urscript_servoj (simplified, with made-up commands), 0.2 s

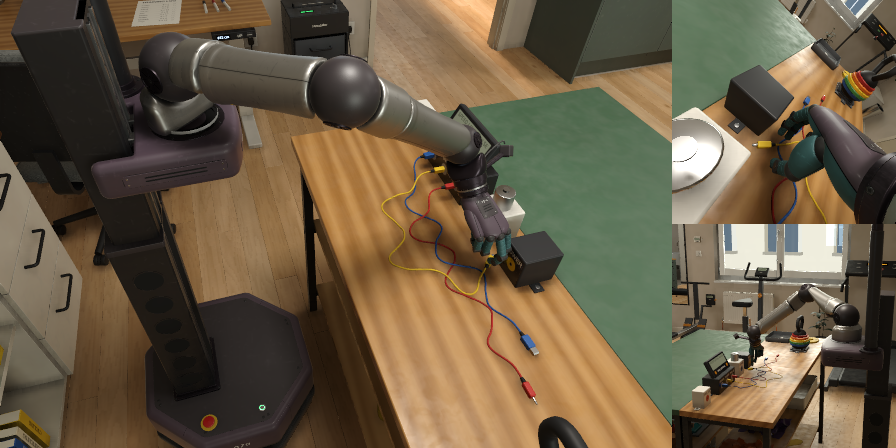R joints 48 80 50 78 69 -64 -58, 607 -276 51, 6 0 -100, 19 -98 1, 38, tips 15 20 124, 23 73 125, 6 73 125, -10 40 66, -21 39 59. Torso joints 829. Base. Camera 103 -832 816, 21 67 -71, 96 -29 1
servoj([0.8454, 1.4026, 0.8671, 1.3571, 1.2054, -1.1195, -1.0144])
rq_move(154)
set_thumb([0.015, 0.020, 0.124])
set_index([0.023, 0.073, 0.125])
set_middle([0.006, 0.073, 0.125])
set_ring([-0.010, 0.040, 0.066])
set_little([-0.021, 0.039, 0.059])
set_torso([0.829])
set_base([0.000, 0.000, 0.0000])

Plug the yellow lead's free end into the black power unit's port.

servoj([0.8254, 1.4521, 0.8538, 1.2966, 1.1966, -1.0948, -1.0142])
set_base([0.000, 0.000, 0.0006])
